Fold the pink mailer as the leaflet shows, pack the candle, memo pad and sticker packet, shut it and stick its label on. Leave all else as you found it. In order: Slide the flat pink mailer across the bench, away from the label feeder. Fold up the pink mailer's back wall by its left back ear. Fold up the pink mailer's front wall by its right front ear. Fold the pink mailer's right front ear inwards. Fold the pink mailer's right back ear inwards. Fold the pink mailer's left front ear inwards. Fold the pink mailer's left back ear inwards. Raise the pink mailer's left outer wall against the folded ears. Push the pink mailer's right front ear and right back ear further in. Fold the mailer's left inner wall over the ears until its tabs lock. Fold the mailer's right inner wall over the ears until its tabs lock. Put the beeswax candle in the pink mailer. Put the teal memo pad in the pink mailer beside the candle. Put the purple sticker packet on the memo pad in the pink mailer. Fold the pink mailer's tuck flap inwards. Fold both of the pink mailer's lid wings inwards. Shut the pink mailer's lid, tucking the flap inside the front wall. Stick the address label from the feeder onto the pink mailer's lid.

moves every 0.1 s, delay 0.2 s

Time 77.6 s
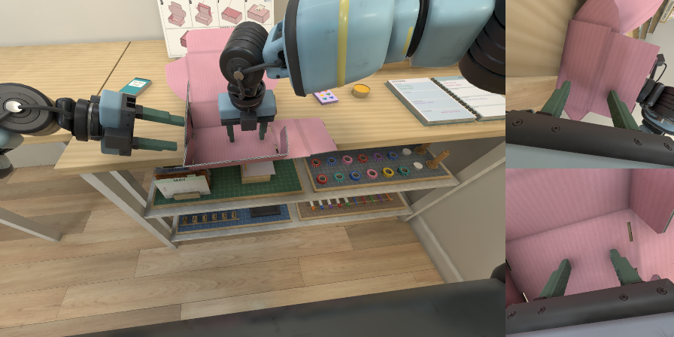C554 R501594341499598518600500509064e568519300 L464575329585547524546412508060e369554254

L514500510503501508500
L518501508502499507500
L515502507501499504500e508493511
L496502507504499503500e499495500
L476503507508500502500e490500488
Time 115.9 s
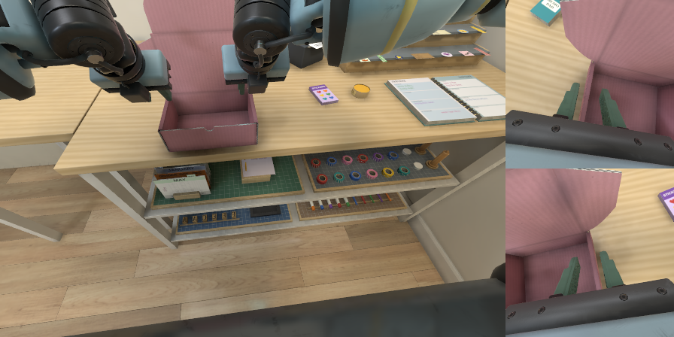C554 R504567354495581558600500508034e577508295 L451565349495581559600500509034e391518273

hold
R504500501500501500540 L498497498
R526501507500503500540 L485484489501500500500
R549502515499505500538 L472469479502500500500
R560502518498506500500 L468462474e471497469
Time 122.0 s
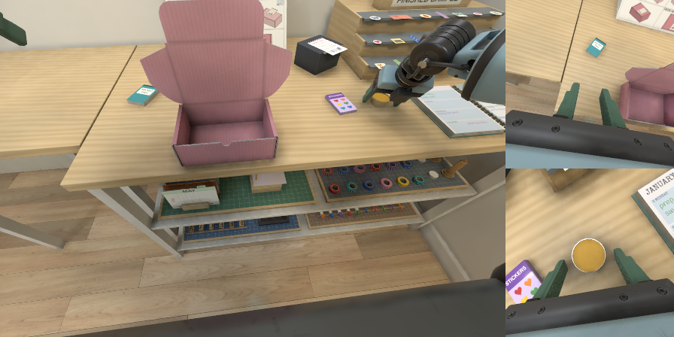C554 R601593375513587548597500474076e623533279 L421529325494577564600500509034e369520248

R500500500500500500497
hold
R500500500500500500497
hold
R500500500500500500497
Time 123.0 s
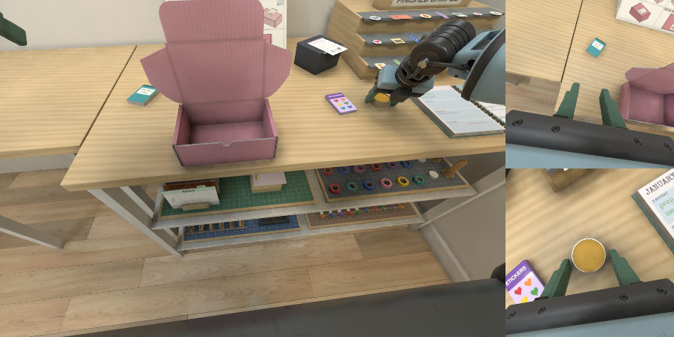C554 R601593375513587548597500474061e623533279 L421529325494577564600500509034e369520248

R500500500500500500497
hold
R500500500500500500497
hold
R500500500500500500497
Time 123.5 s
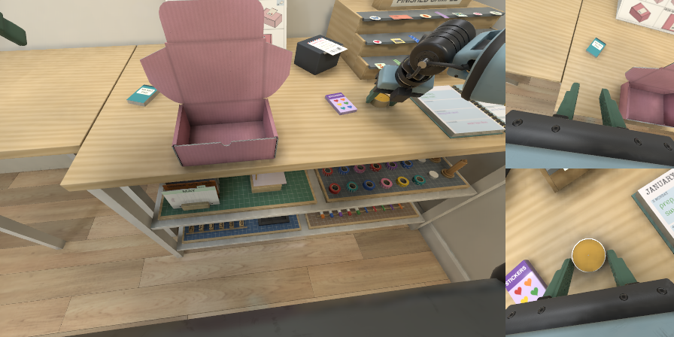C554 R601593375513587548597500474052e623533279 L421529325494577564600500509034e369520248

hold
R500500500500500500497
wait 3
R500495500500500500497
R500486500e499491499
R500473500
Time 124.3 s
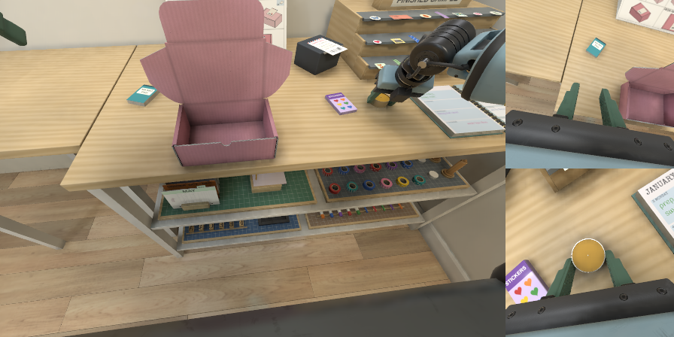C554 R601593375513587548597500474049e623533279 L421529325494577564600500509034e369520248

R499462500
R500467499
R500483500
hold
hold
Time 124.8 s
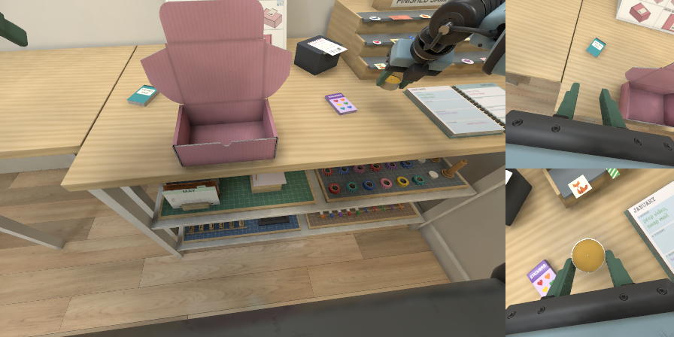C554 R600579375513587548597500474049e623527278 L421529325494577564600500509034e369520248

R500500500
R496490498
R488473494500500499500
R475472486499500498500
R461488476498500497500
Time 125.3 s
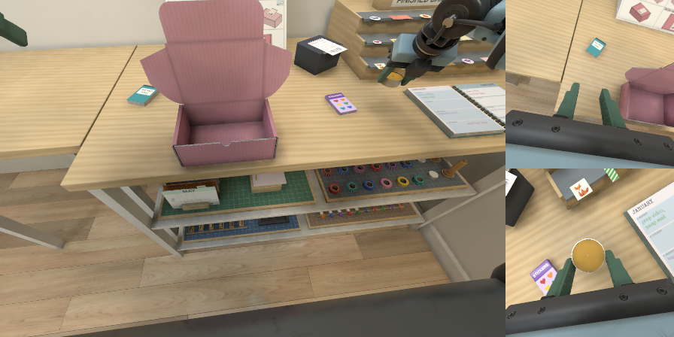C554 R599575374513587548597500474049e623526278 L421529325494577564600500509034e368520247

R453500468498499496500e493488502
R450502463497499498500e491487503
R449499460497499500500e490488504
R447496460497499502500e489493507
R445493463498499503500e485497511
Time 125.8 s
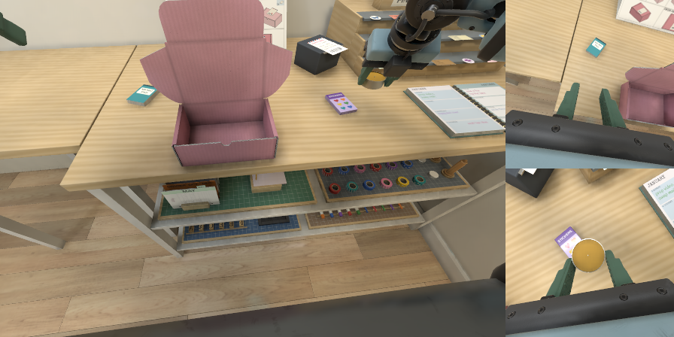C554 R576570359517588545597494475049e619519279 L421529325494577564600500509034e369519248

R443494467498499503500
R440494473499500503500
R438494480500500503500
R436496488501500502500
R436497495e446489519
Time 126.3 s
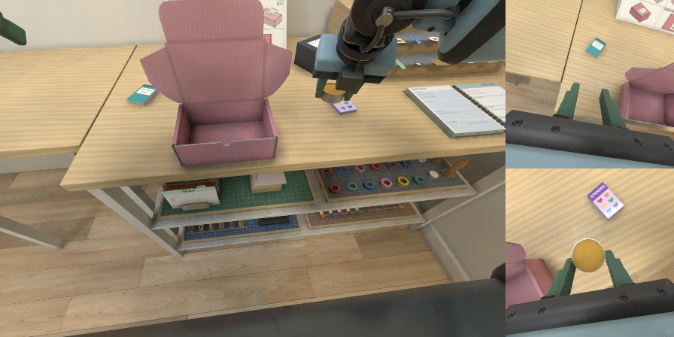C554 R544566343512589544597498476049e609515285 L421529325494577564600500509034e369519248

R436500502502501500500e441490516
R436501508503501500500
R444510510503501500500
R457522509
R473533507502500500500
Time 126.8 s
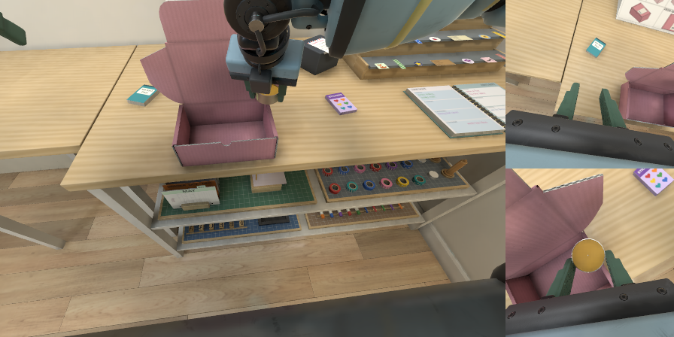C554 R509566344512588547597500475049e579511296 L421529325494577564600500509034e369519248

R489541504
R498541501
R501535501
R500526500
R500519500
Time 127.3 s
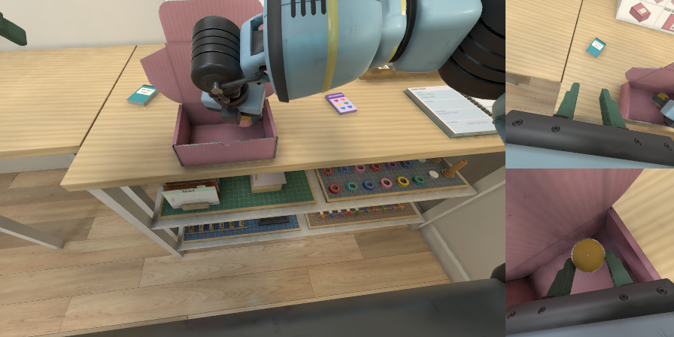C554 R499585346513587548597500474049e564521301 L421529325494577564600500509034e369520248

R500511500500500500511
R500504500
hold
hold
hold
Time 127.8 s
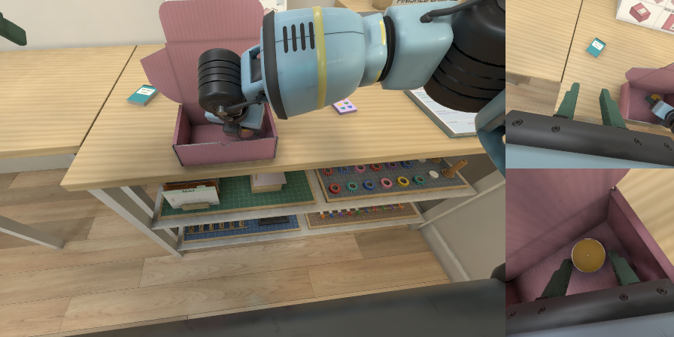C554 R499592346513586549597500474060e564525302 L421529325494577564600500509034e369520248

hold
R500487500
R501473500
R500464500
R500460500e501479494 L500501502500498498500
R500456500e503476492 L500507512500489490500
R504457499e504477492 L500513522501480481540
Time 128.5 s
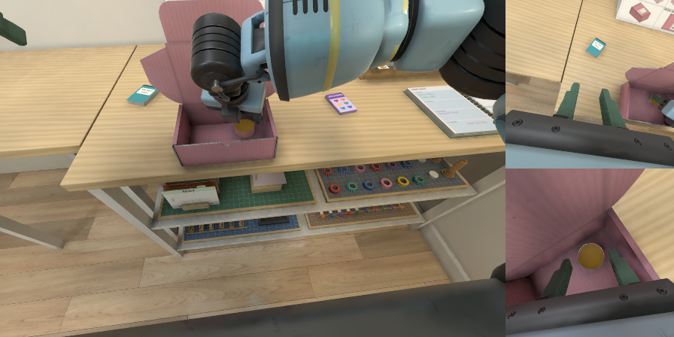C554 R499580346513587549597500475060e565521301 L421529325494577564600500509034e369520248

R522469495502499500500 L500515527501476477540
R542484490505499500500 L499515527501475477540
R552492489506499501500 L500515527501475477540
R553497490505499501500 L500515527501475477530
R551503495503500500500 L499515527500475477500
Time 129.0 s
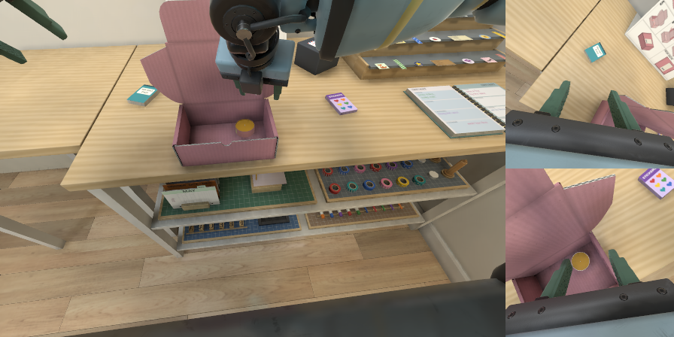C554 R511564343512584553597502476060e575510296 L421536338499578562582465546069e371523253

R550506502502500500500 L500515527499475477500
R548502511500500500500e542507484 L500515527499475478500
R546496518497500499500e534509486 L500515527499475478500
R541487523494501498500e523513492 L499515527499475478500
R536482524492502499500e512506495 L499516527498474478500e511506513
